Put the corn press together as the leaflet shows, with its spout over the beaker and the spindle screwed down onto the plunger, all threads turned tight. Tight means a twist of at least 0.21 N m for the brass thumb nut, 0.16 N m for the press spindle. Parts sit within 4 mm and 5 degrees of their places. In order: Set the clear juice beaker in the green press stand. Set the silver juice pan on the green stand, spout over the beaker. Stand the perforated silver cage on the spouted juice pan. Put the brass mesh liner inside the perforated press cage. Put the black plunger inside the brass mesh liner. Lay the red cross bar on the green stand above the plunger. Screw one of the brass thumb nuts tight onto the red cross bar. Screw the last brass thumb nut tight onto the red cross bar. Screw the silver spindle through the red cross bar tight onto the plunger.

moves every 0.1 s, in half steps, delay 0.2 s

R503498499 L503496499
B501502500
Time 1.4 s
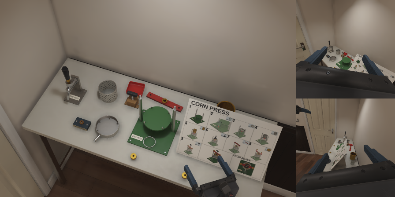C555 R693806432406508534529467590110e801883337 L539775381464512592593515534110e525787211

B504506499
R503498499 B508512497
B512518496
L498500499 B516524495
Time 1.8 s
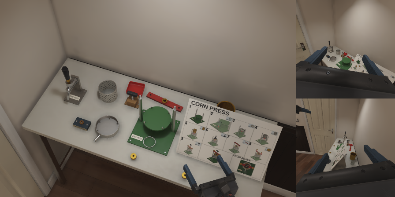C555 R691806433406508534530467589110e798883338 L537775382464512593593515534110e522787212

B521530494
B524535493
B527540492
B530544491
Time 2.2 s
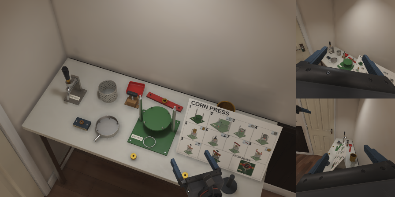C555 R677806437407508536531467589110e785883339 L522775390466512593593515532110e507787218

B532547490
B534550489
B537554488
B538555489
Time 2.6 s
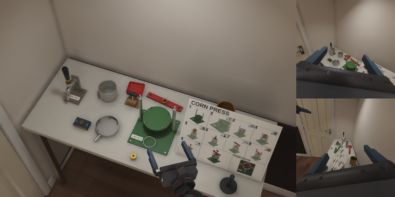C555 R661806442408508538534467588110e765883342 L505775398468512594594515530110e483787229

B538554489
B539556488
B538555488
B537554489
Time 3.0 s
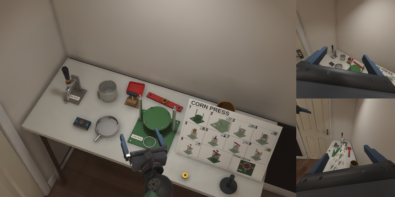C555 R639806450409508541537467587110e740883346 L482775412472512595595515527110e455787243

B536553489
B534551489
B532547490
B529543491
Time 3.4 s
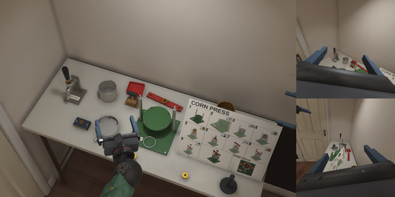C555 R619806457411508544539467586110e716883350 L461775425475512596596515523110e428787257

B526538492
B523533493
B520529494
B516523496
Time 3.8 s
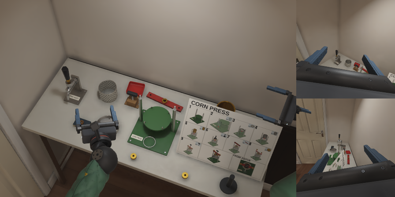C555 R604806464412508546541467585110e699883354 L445775435477512597597515521110e408787268

B511516497
B507511498
hold
hold
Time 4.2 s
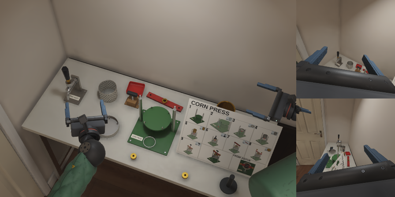C555 R597806467412508547542467584110e691883356 L438775439478512597597515520110e399787273

hold
hold
hold
hold
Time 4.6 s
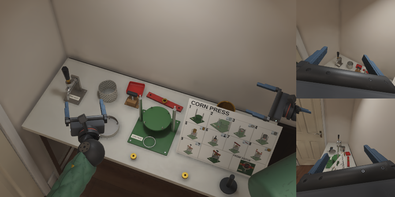C555 R598806466412508547542467584110e691883356 L438775439478512597597515520110e399787273

hold
hold
hold
R506504500507498492500
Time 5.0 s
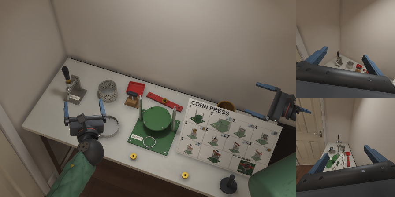C555 R597806467412508547542467584110e690883357 L437775440478512597597515520110e399787273

R506514506517494483496
R510528514528490470500
R512540519539488457493
R515550524550484444500
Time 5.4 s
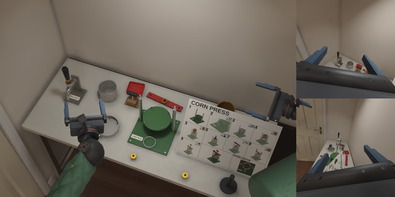C555 R598809468412514545534453581106e697880359 L438775439478512597597515520110e399787273

R518556528557478438497
R521560531561472433500
R521562531560468435500
R521562531558462434500
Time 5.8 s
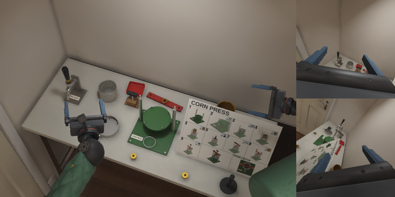C555 R600821474416534542496419558100e717867370 L438775439478512597597515520110e399787273

R519560530555458435495
R521558529552454438500e551424570
R521560529550450439500
R523560530547444441500
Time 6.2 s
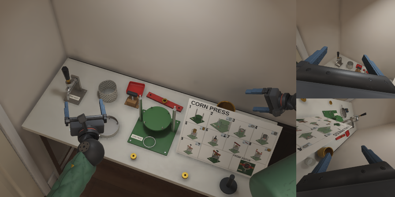C555 R605836482427558535440420507095e732850383 L438775440478512597597515520110e399787272

R523558530545440442495
R523558530542436443500
R522558527539434444500
R521558525534432446500
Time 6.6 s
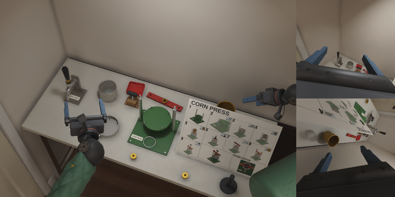C555 R608847488439574529422451461090e738836397 L438775439478512597597515520110e399787272

R522560523532426448496 L501496496
R518562515526424452500
R516562510523422455500
R514564507518416456500
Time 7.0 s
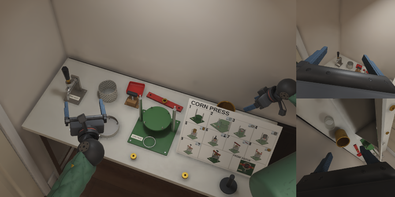C555 R612862493459589519448495415086e737828408 L438775440478512597597515520110e399788272

R513566505513416458500
R512564502508416460500
R512566502505414463500
R514566503502416467500
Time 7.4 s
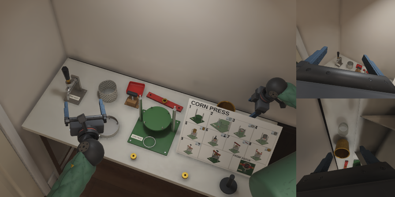C555 R614874494476597509500509400086e732826418 L438775439478512597597515520110e399788272

R514566503498424470500
R511564504498438476500
R511556506498456482500
R507546505500474489500
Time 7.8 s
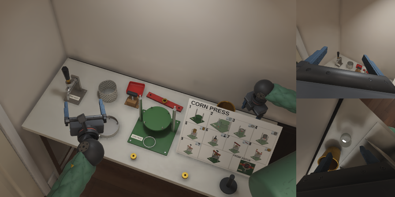C555 R616888495495600501552503415086e725825425 L437775440478512597597515520110e399788272

R506530502501488496500
R504516499
hold
hold
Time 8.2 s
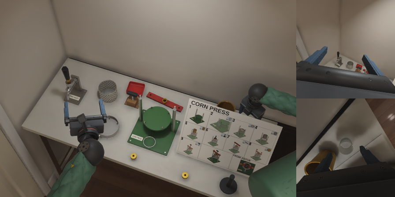C555 R617896496500600500563500422086e722827426 L438775439478512597597515520110e400788272

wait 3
R503496499
R505496498
hold
hold
